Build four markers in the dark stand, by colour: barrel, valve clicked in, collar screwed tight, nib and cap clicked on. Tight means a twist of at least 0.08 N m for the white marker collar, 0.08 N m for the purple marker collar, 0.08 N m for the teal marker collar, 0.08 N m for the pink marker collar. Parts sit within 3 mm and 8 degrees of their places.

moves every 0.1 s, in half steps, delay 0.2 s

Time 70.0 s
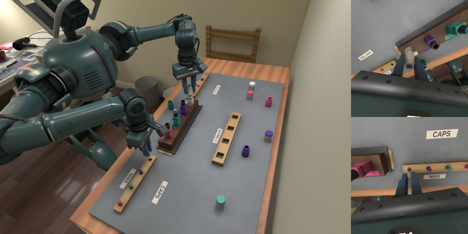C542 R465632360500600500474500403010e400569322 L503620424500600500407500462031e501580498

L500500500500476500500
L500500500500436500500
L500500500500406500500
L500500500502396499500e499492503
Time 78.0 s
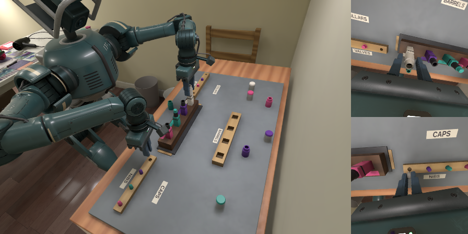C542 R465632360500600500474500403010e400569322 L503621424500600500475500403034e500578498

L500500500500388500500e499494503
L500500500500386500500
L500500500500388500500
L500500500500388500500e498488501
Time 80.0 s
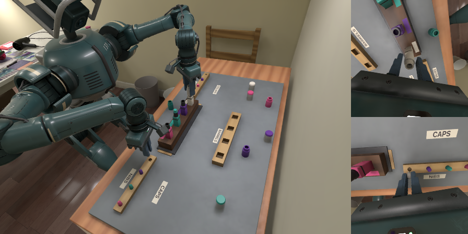C542 R465632360500600500474500403010e400569322 L503621425500600501444500583034e499569499

L500500500500500500478
hold
hold
hold
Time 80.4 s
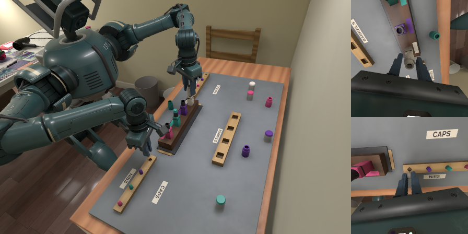C542 R465632360500600500474500403010e400569322 L503621424500600500443500582028e499569499

hold
hold
L500500500500526500500
L500500500500570500500
L500500500500600500500
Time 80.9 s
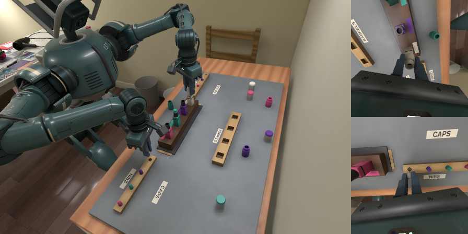C542 R465632360500600500474500403010e400569322 L503621424500600500444500583024e499569499

L500500500500612500500e502508499
L500500500499614503500
L500500500499612503500
L500500500500614500500e502510499
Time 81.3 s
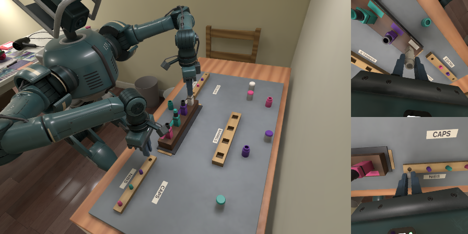C542 R465632360500600500474500403010e400569322 L503621424501600501513499599024e499572499

L500500500500614500500
L498500501500592500500
L500500500500548500500
hold
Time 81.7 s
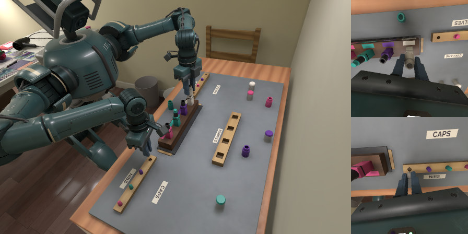C542 R465632360500600500474500403010e400569322 L503621424500600500575500567025e500574499

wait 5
L499500498
hold
L501500497500502500500
hold
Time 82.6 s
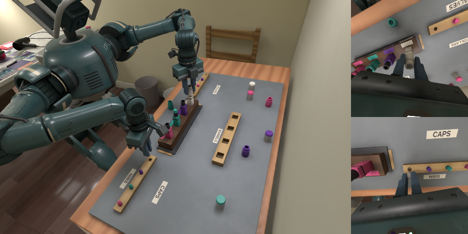C542 R465632360500600500474500403010e400569322 L503621424500600500586500550023e500574499

L499500498500502500513
hold
hold
hold
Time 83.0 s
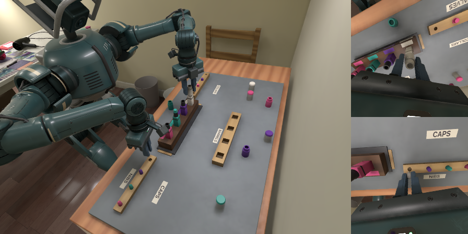C542 R465632360500600500474500403010e400569322 L503621424500600501587500550032e500574499

R504492505 L501492502
R509480515 L500474500
R519460531500498500500 L500458500
R527442545 L500450500e494470496
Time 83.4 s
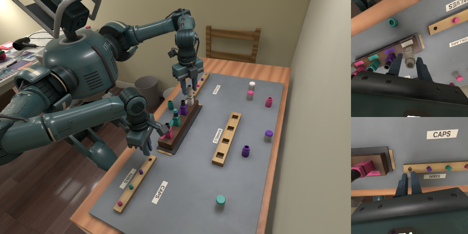C542 R466630361500600500474500403010e402568322 L503618424500600500587500550036e500573498

R535430556500498500500 L504454509500506500492
R538426564500496500500e548454542 L508472527500516500500
R543434573500496500500 L514492544500526500500
R549450581500496500500 L517504556500534500500
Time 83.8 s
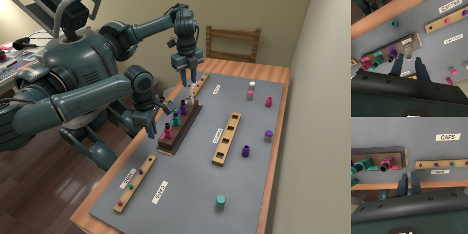C542 R472617372500600500476500403010e411561329 L504610426500600500589500545028e499569500

R551468586500496500500 L520516561500538500500
R554478592500496500500 L521528563500538500500
R554484592499494498500 L520534561501538502500
R555486594 L520536561501540502500
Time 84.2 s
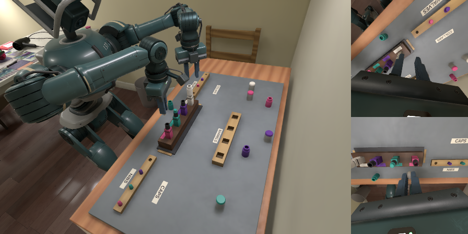C542 R483608390499600500479500402010e425555343 L508613439501600500598499520028e498573512

R555488594502496499500 L520534561500540500500
R555488594502496499500 L519536564500538500500
R553488590501494497500 L521536563500538500500e480514556
R550488585499494498500 L520536561500538500500
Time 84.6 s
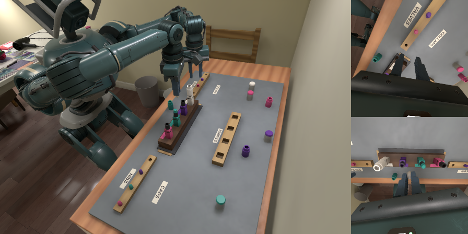C542 R493606408499600500482500402010e435555356 L511619451500600500600500495028e496577521

R540498567 L520534561500538500500
R525516539 L518536562500540500500
R511522515 L519534560500538500500
L518532558500536500500
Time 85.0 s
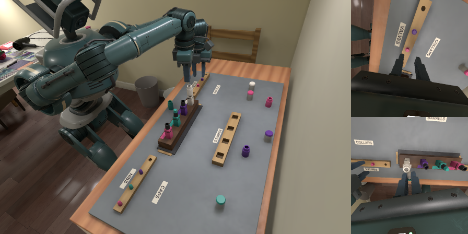C542 R503605425500600499485499401010e445557377 L516628466500600500593500464028e490582536

L516530548500530500500
R500500500 L511526533500520500500
L506518517502512499500
hold
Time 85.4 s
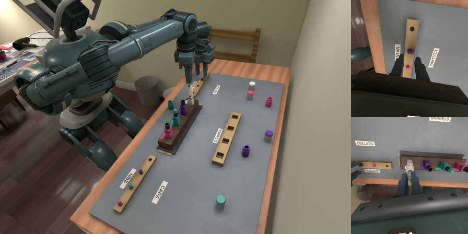C542 R503607425500600500485500401010e445558378 L519634476500600500583500445028e486585543

L498502501500500500500
L500500500
L500500500
R500502500 L500504500500500500495
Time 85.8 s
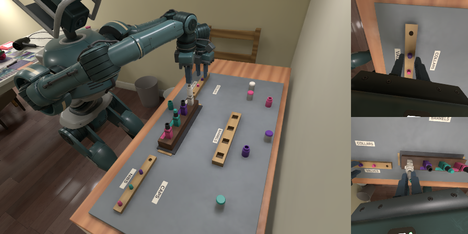C542 R503607425500600500485500401010e445558378 L520635477500600500582500443028e485586543

R500508500 L501514497
R499514498 L501522497
R499518498 L501524497
R500518500 L500516500500500500477
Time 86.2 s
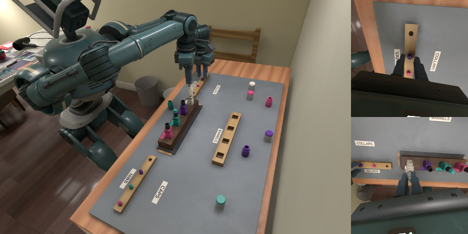C542 R503609425500600500485500401010e445559377 L520638476500600500582500443023e486587543

R500520500 L500508500
R500522500
R500528500
R500532500
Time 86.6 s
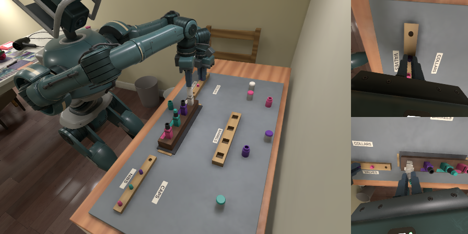C542 R503611425501600500485500401010e446560376 L520640476500600500582500443011e486587543

R500532500
R500524500 L503494501
R500512500 L503484501
R500500500e498494505 L502472499
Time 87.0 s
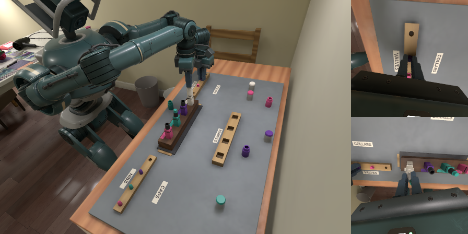C542 R503612425501600500485500401010e446560376 L519640476500600500582500443011e486587543

R500488500 L502462499
R500482500 L500460500
L500466500
L500480500
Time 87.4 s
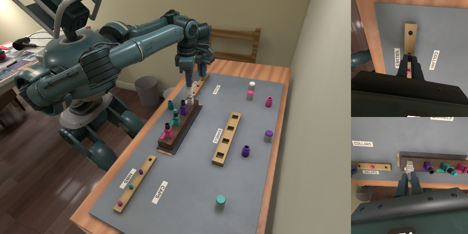C542 R503610425500600500485500401010e445559377 L520633476500600500582500443011e486585543

L499492498
hold
L500500500
hold
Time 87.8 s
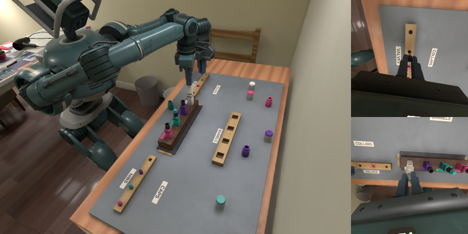C542 R503609425500600500485500401010e445558377 L520630476500600500582500443011e486585543

R500504500
R500514500
R500516500500500500513
R499510498
hold
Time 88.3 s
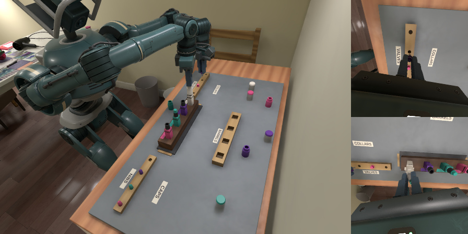C542 R503612425500600500485500401012e446559377 L520630476500600500582500443011e486585543

hold
R501490502
R501476502
R503466496500500500519 L497496493500504500500
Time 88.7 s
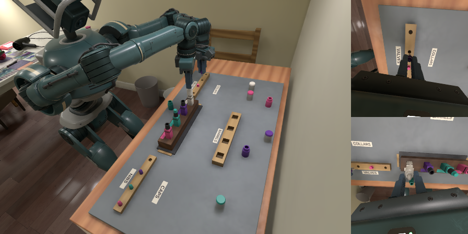C542 R503611425500600500485500401023e445559377 L520630476500600500582500443011e486585543

R510464484500500496500 L494488483500510500500e508486488
R523476465498502492500 L488478466500518500500
R543494440498502486500 L484466450500526500500
R555514428497504479500 L478460439500532500500
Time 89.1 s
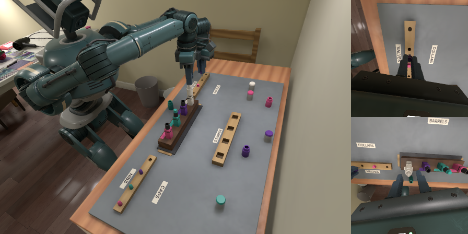C542 R505605421503600499485500401042e444557376 L518627473500600500578500437011e487583540

R558528420496504478500 L478458433500536500500
R556536421494504478500 L475456432500538500500
R558540420495504480500 L478456433500538500500
R558540420494504478500 L477456431500538500500
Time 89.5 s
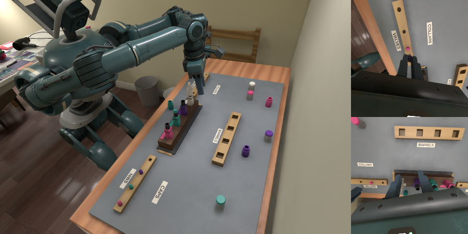C542 R516608407516599497482500402042e443558371 L514620461500600500562500422011e492580533

R559540418494504478500 L477456431500538500500
R556536421496504478500 L475456432500538500500e514468436
R558536420496504478500 L475456432498538501500e507456439
R559538422494504478500 L477456431498536501500e502450437
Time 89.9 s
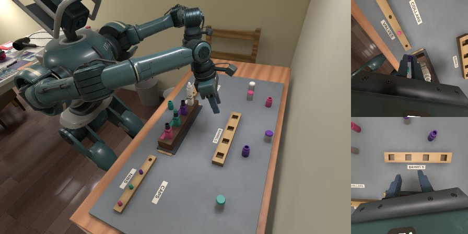C542 R530617388533594492479499402042e443565363 L508609445500600501534501406011e497574516

R558538420494504478500 L478458433500536500500e500458434
R556534426497504479500 L478468433500538500500e496460435
R552532427495504480500 L475482432500538500500e495470436
R542528443496502482500 L476500434500536500500e497488437
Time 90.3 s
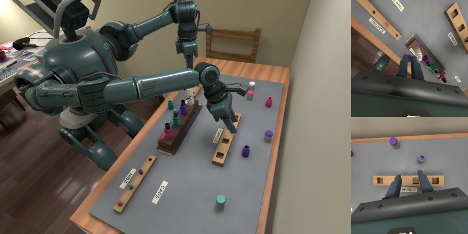C542 R542625371546588488476500403042e444573360 L503600430500600501507501400011e497564502

R529524462497502488500 L478514433498536501500e500502438
R517514479 L478530433498536501500e501512440
R506506495499500498500 L478550439500534500500e502522446
L483556455500526500500
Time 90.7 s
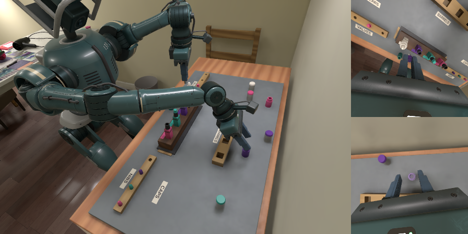C542 R549630362553583485474500403042e445579361 L498603416500600501480501402011e497563489

L491548476500514500500
L498532490
L499514498
hold
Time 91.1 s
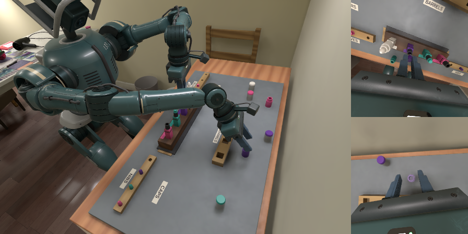C542 R549630362554583485474500403042e445579360 L496613409500600501468501405011e497568483

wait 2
L500500500
R499506498500500500495 L500504500
R499518498 L498510501
R497532499 L498514501
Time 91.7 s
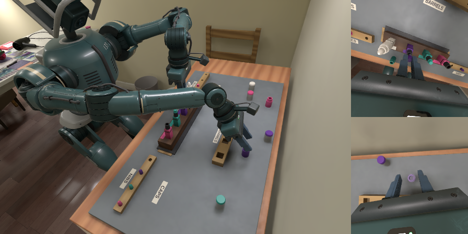C542 R549630362554583485474500403041e445579360 L496613409500600501468501405011e498568483

R497540499 L500514500
R499540498 L500516500
R500536500 L500518500
R501526502502500499475 L501524502
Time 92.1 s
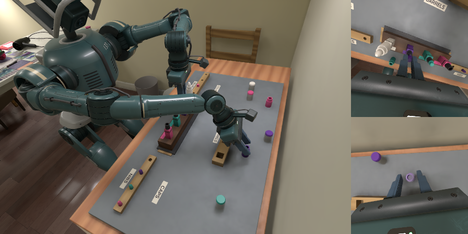C542 R548638361554583485474500403037e445583360 L496616409500600501468501405011e498570483

L501526502
R499504498500500500500 L500528500
L500534500
L500530500
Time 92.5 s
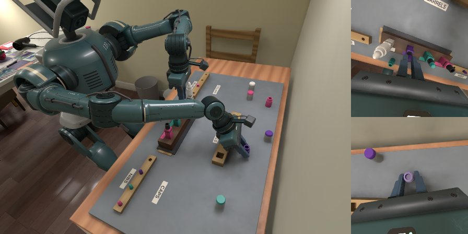C542 R548641362554583486474500403024e445584360 L496619409501600500468500405011e498572484

hold
R504496498 L501528502
R504484500
R503474501
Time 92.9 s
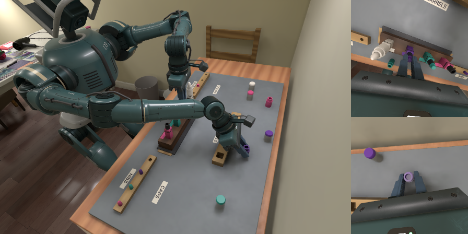C542 R548641362554583486474500403024e445584360 L496619409501600500468500405011e498572484

R502474499
R501482497
hold
hold
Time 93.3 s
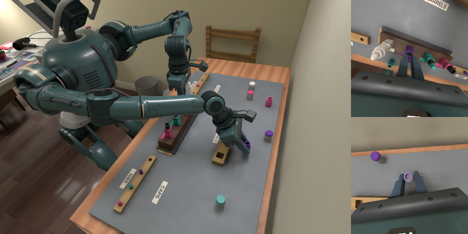C542 R548636362554583486474500403024e445582360 L496619409501600500468500405011e498572484

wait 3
R504504498
hold
R504504498
hold
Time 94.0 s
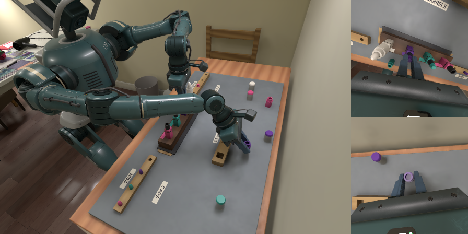C542 R548636361554583486474500403024e445582360 L496619409501600500468500405011e498572484

hold
L501516502
L501508502501502502513
L501506502
hold
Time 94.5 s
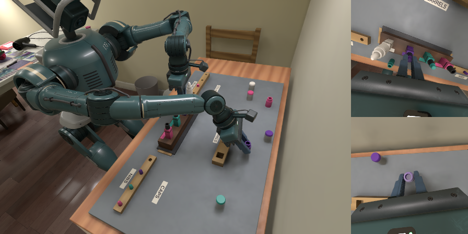C542 R548636361554583486474500403024e445582360 L496619409501600500468500405011e498572484

hold
L500502500e498492501
L500488500
L500464500500498500520
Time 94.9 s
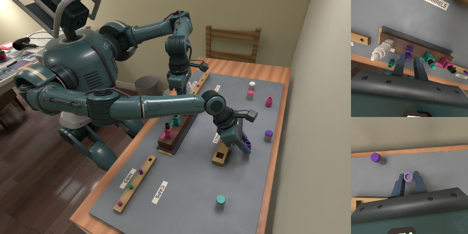C542 R549636361554583486474500403024e445582360 L496620409500600500467500406024e498572484

L504450503
L511448506
L534452517498496496500
R499500503 L559462532499490494500
